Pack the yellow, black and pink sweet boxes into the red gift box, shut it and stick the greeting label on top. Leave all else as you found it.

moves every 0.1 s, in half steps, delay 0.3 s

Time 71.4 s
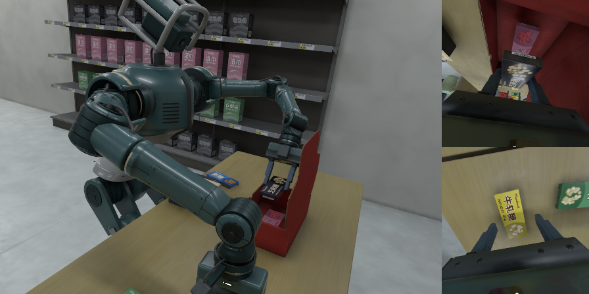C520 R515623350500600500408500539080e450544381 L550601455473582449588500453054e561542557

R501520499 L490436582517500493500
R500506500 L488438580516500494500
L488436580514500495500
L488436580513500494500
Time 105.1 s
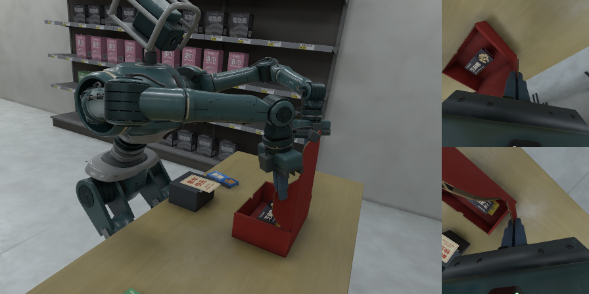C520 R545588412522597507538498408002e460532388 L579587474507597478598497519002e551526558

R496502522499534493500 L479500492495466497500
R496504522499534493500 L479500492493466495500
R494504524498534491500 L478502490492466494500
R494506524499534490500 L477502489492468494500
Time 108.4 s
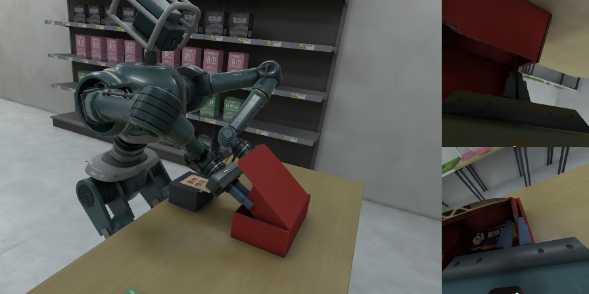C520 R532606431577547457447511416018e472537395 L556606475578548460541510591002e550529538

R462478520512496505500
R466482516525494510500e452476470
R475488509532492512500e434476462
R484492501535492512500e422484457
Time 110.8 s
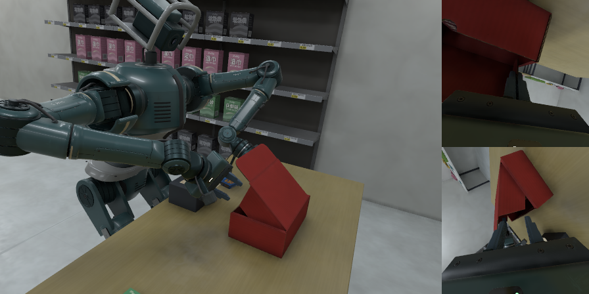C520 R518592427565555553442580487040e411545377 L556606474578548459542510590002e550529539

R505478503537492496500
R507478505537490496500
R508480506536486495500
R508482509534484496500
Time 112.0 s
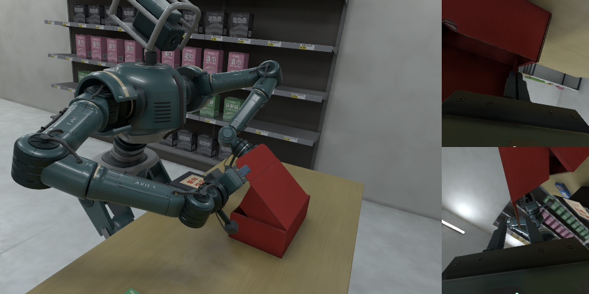C520 R522582430547500588443576530040e423560377 L556606474578548459542510590002e550529539

hold
R500500500
R496498504499502499500
R488496508498504494500
R492496518498504494500
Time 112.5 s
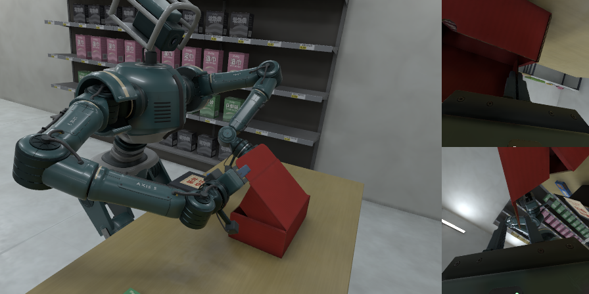C520 R522582430547500588443576531040e424560377 L556606474578548459542510590002e550529539

R507498529
R514500528499502499460
R508500515500500500500
hold
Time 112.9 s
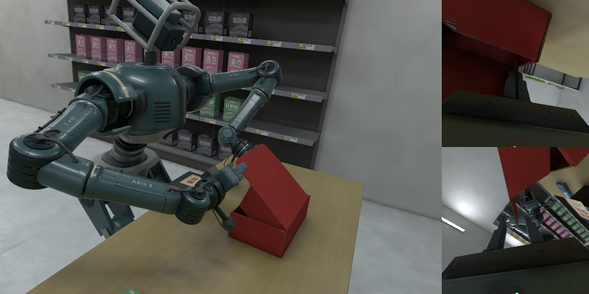C520 R520581433549500587446578531040e421560377 L556606474578548459542510590002e550529539

R500500500500500500500
hold
hold
L500500500500498497528
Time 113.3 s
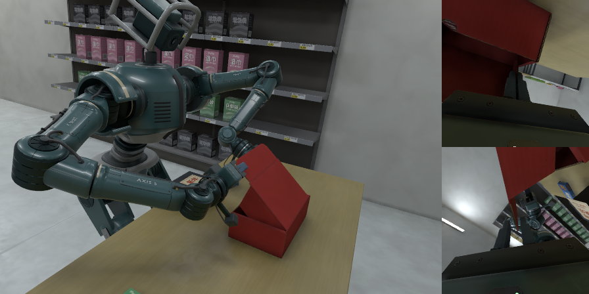C520 R522581436549500587446578531017e423561377 L556606474578548459542510590002e550529538

L500500500
hold
hold
L491494505
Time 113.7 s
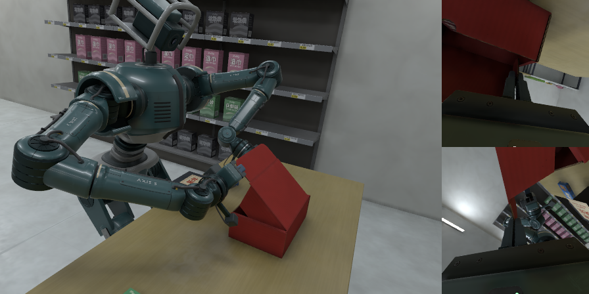C520 R522581436549500587446578531002e423561377 L556606474578548459542509591004e550529538

L475484514499500501500
L459474520498496507540e496482504
L452470524499488517540e493476507
Re501492499 L451468523500484524540e492476512
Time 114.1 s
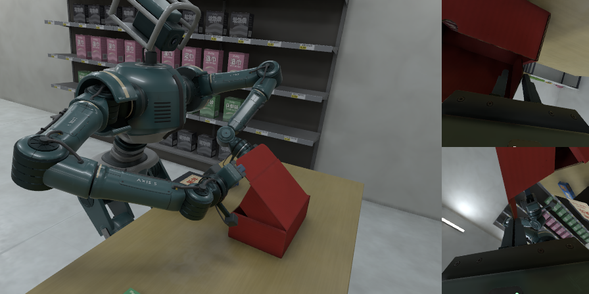C520 R522581436549500587446578531002e423561377 L555605475578547460541509591030e550529538

L455468519500480527540
L454462514500476527540
L453456513499474525540
L453454510499474525534
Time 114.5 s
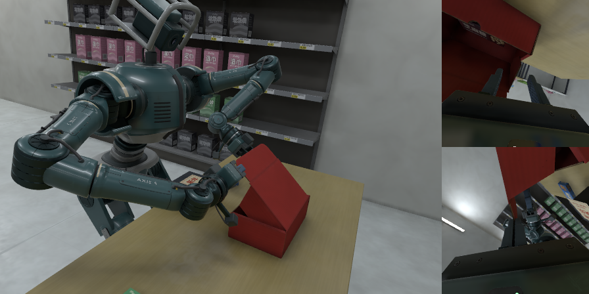C520 R522581436549500587446578531002e423560377 L544598480575557466531515594058e549524540

L454450506500474524500e486470496
L457450500500472524500e484470491
L465452494499472523500
R499502501496500496500 L477458486499472520500
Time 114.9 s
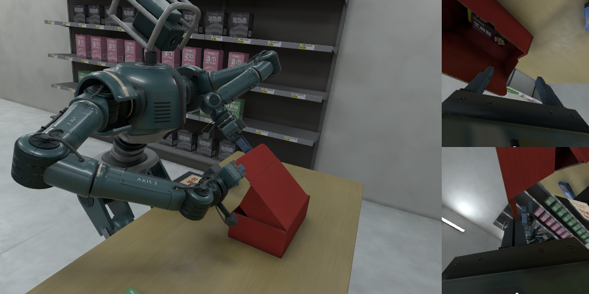C520 R522581436549500587446578531002e423560377 L533588483567571480509519598094e547520541

R496506501492500488500 L487462479499470520500
R496510501488500481500 L497468473499470523500
R494514502485500474500 L506474465497470521500
R494516502482500468500 L515478460497472521500
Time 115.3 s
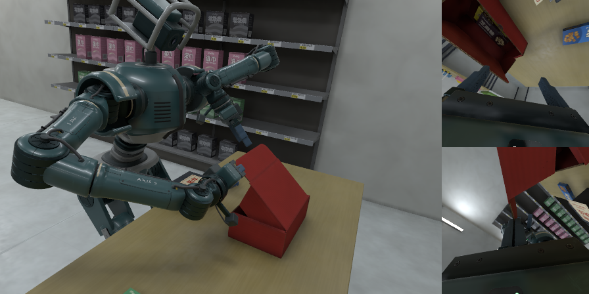C520 R522581436549500587448580530002e423560377 L526578481558581493484520597105e544514539

R494516502481500466500 L522480456497472521500
R494516502481500466500 L528482453498472518500e491498478
R497516503479500465500 L532484452498472518500e484486476
R497516503479500465500 L534482454497472521500e487494477
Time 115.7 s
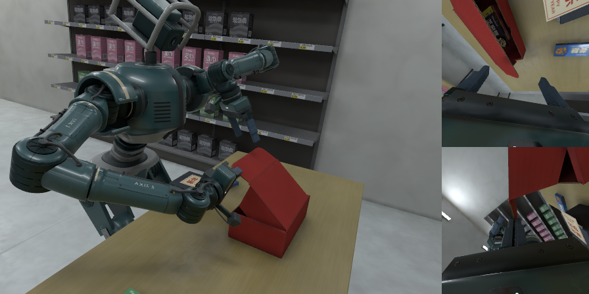C520 R520584437549500587466592520002e422562377 L528572472543590503460516590105e543515536

R499516501481500466500 L535482458496472522500
R499516501481500466500 L533484462496472522500
R499516501479500465500 L530486465497474521500
R500516500479500465500 L527494468497474521500
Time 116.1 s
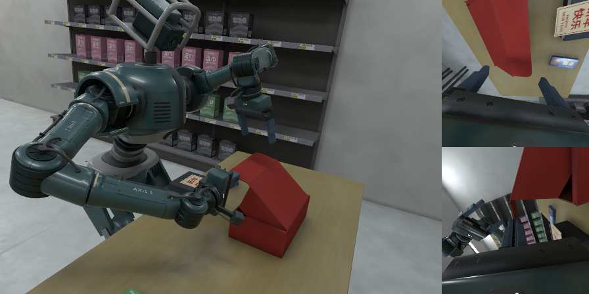C520 R519588438549500587490599506002e421565378 L535568462527596510439509579105e541514530

R500516500479498468500 L521502473497474524500
R501516499481498466500 L517512480496474525500
R501516499481500466500 L511524485497476524500
R504516499481500466500 L506528489497482521500
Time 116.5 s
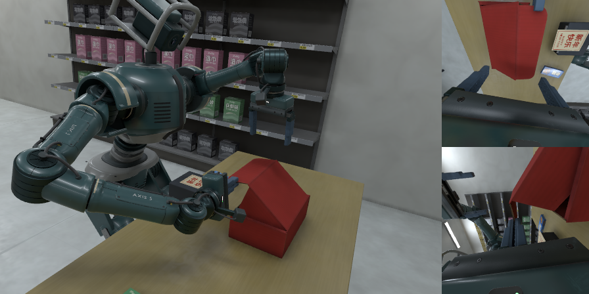C520 R519591438549500587516598491002e421568378 L541565454507599511423498564105e540518524

R506514498479500465500e507506502 L502524493499488517500
R506512498479500465500 L500514497498492510500
R507512496481500466500 L500506500500496503500
R507512496481500466500
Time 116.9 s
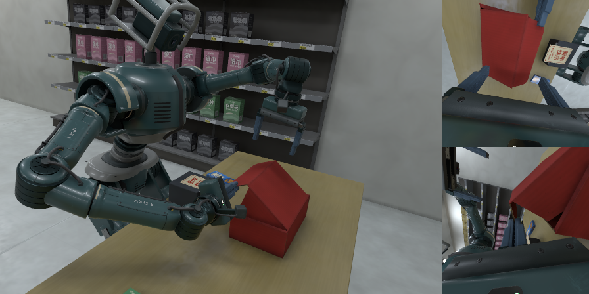C520 R520595437549500587540589478002e422571379 L543570451488599509416485551105e542524521

R509510495481500466500
R509510495481500466500 L500512500
R509510495479500468500 L500534500
R509508495482500471500 L500560500
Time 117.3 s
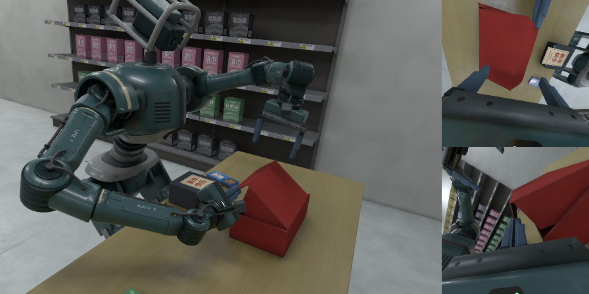C520 R521597436549499587560572466002e423573380 L543571451485598509415482549105e542526520

R507506496486500478500 L500578500
R504504499491500487500 L500578500
R501502499495500494500 L500562500
R500502500 L499540501
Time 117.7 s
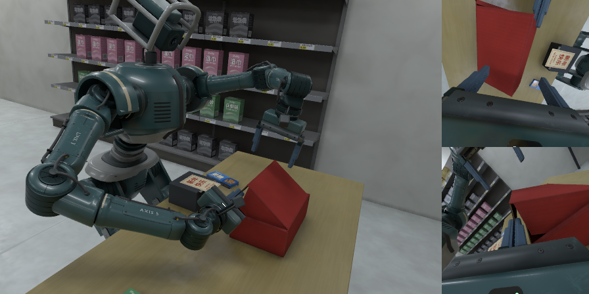C520 R523599435549500587575552458002e424576381 L543581451485598509415482549105e544529521

hold
L500502500
hold
hold
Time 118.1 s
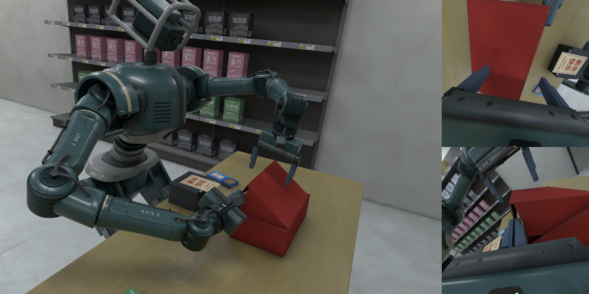C520 R524600435550500587577547457002e425577381 L543593451485598509415482549105e546536521

L499516496496500493493
L499532493491498487500
L499538496491498487500
L500534497494498490492
L500520497
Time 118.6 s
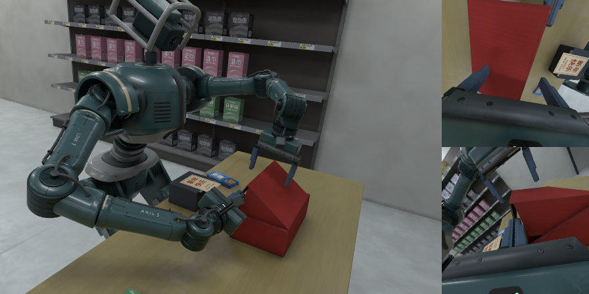C520 R524600435550500587577547457002e425577381 L543593451486599509414483549105e546536522

R500500500499498499512 L500506500
R497498503
R497496503
hold
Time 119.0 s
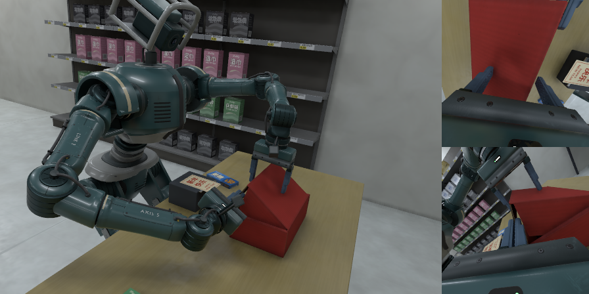C520 R524600435550500587576548456002e425577381 L543601450494600503413494548090e547538523

R497498497
R487500479
R477500462500502503516 L501502499500500497500
R467502451501504510500 L507506496496500493500
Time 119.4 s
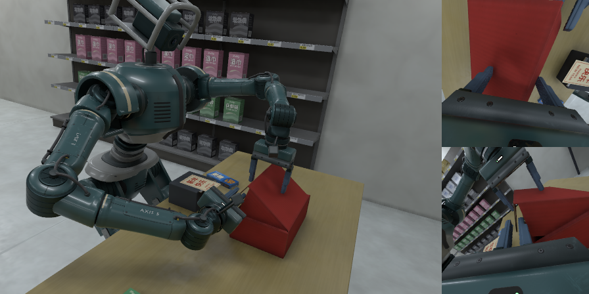C520 R523599435549500587577547457014e425577381 L543601450494600503413493548091e547538523

R460502452503504519500 L510508494492500485487
R459504481506506527500 L510508494492500485500
R461504513505508533500 L509506495494500490479
R463504536507506534500 L506506498496500493500
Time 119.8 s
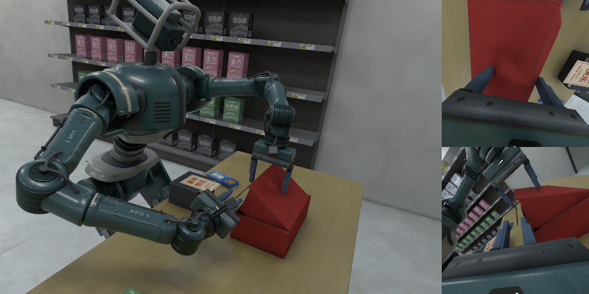C520 R519599428550501587575549456028e419574380 L543601450496600502413496548090e547537524

R463502546508506536500 L503508497498500494490
R466502546508508536500 L499512501495500491500
R468502542506508537500 L491518505492500485490
R468502536508506536500 L488520505491500484490
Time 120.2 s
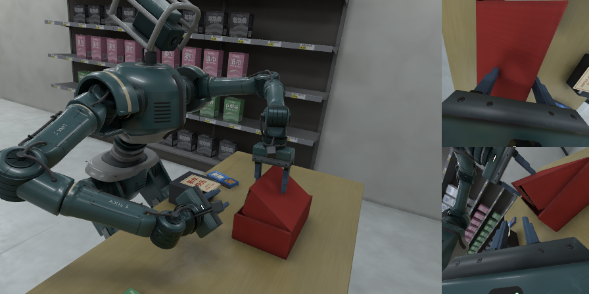C520 R510600429553510584559567455030e410568380 L545602448505600497413506548069e547536525

R470502535508506536500 L484524503492502485510e505508509
R473502532506506537500 L476526500496506490500e515578508
R477504531506506537500e494490502 L488520505496502493507e519644518
R481506533507506534500e499486499 L498510510502496506500e508612512
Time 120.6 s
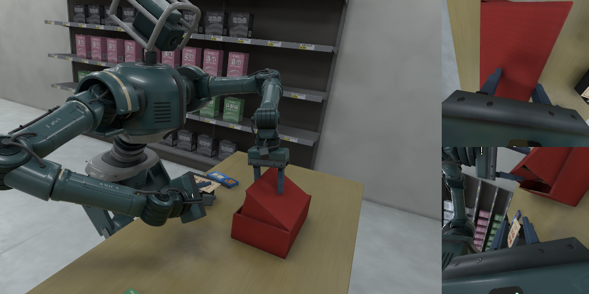C520 R502600439553520582535583457030e404563380 L545605449517598491414519547057e548535527

R485506535505506536500 L499500511511496522509e497548497
R491510532505508536500 L490496509517498528500
R497514532507508534500 L488494508517500528512
R501512526506506527500 L490500506514500525500
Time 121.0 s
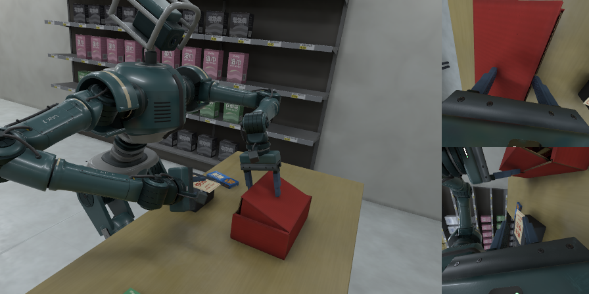C520 R497601446550530581509591460030e401559380 L542608450521597488415524547075e550555529

R505508517503504519500 L493508504509500519500
R502504509501502510500 L493516504508500515500
R500502503 L494520502506500510500
L497522503
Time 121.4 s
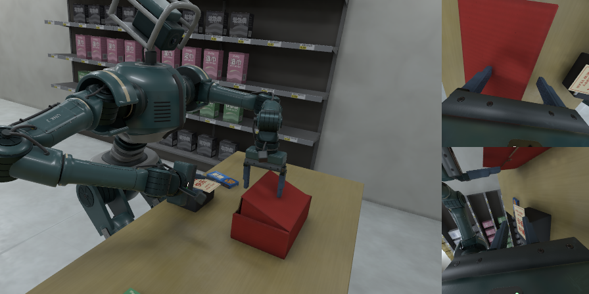C520 R496603453545539580485592464030e405559379 L540606451502600499412502548095e549556527

L497524503
L499522501501500501500
L499520501
L499516501
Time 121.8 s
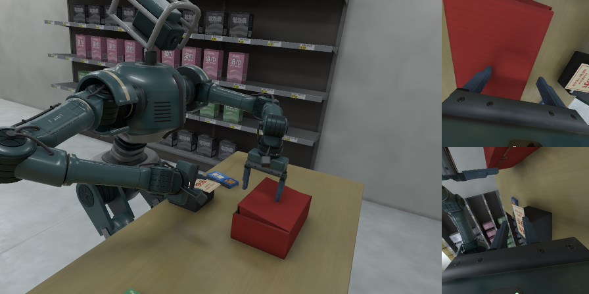C520 R496604454544541580480591464030e407559379 L539609452495600503413494548095e549558525

L500512500
hold
hold
hold
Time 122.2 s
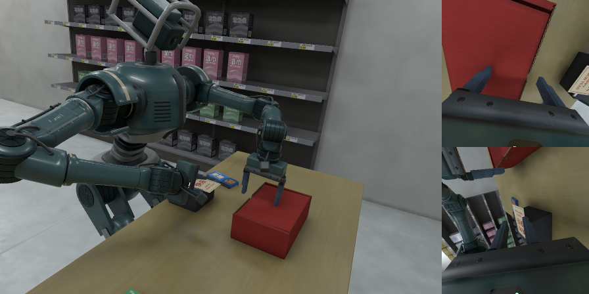C520 R496604454544541580481591464030e407559379 L539612452494600503413494548095e549560526

R503508503506498498500 L504488504501500501460
R507516507513498494500 L515466511501500501460
R509522513520500490500 L540450524499500499460
R509528516523500487500 L563446538499500496460
R510530518525500486500 L572448545498500494460
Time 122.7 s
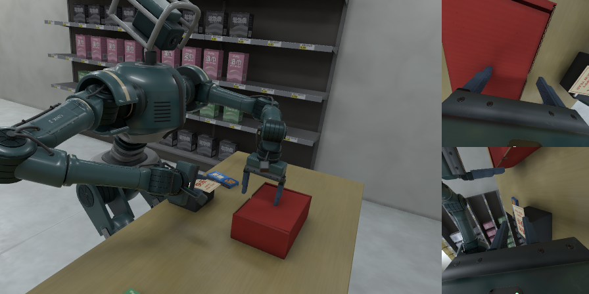C520 R496605454544539581481592466030e407560379 L540612452495600503413494548090e549560526

R512526516522500486500 L572452545496500496467
R514520522518500490500 L560460537497500497500
R517512528510500494500 L542472527499500496500
R517504531 L522488513
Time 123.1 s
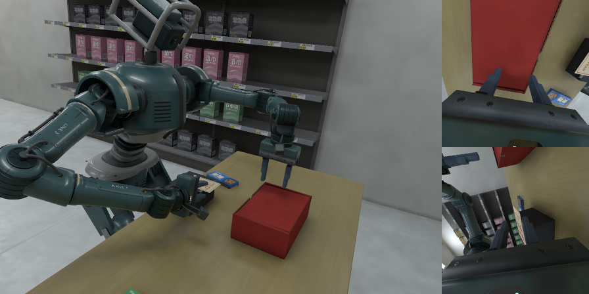C520 R498610457547521586490598482030e410569380 L552600459498600501412497548054e552554534

R514502528500500500470 L507496505
R509500516
hold
hold
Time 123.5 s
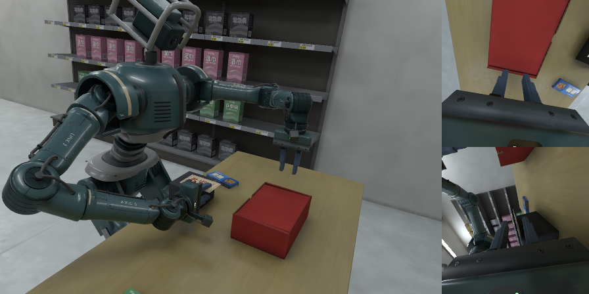C520 R502613463548510587495599491030e415578382 L561594465500600500413500548030e553550540

hold
hold
R500498500
R504484499
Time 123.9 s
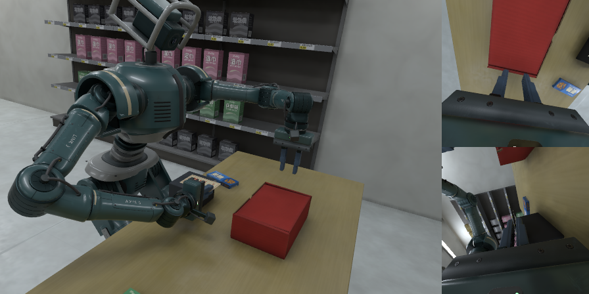C520 R503613465547510587495599491002e417579382 L561594465500600500412500548030e553550540

R512466495
R522456486
R532454479
R552464465
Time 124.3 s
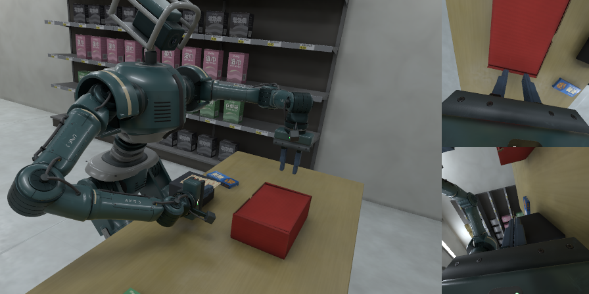C520 R503613465547510587495599491000e417578382 L561594465500600500412500548030e553550540

R569474452500502500500
R575482446
R577488445e554496500
R577492442e555496502
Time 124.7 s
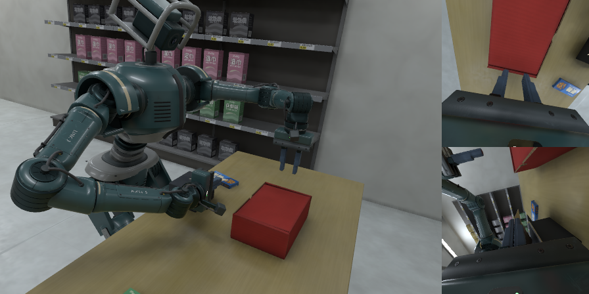C520 R511603460547511587495599491000e420574380 L561594465500600500412500548030e553550540

R577492442e556500506
R577488442e557502510
R575484443500502500500e559496512
R571484445e560492513
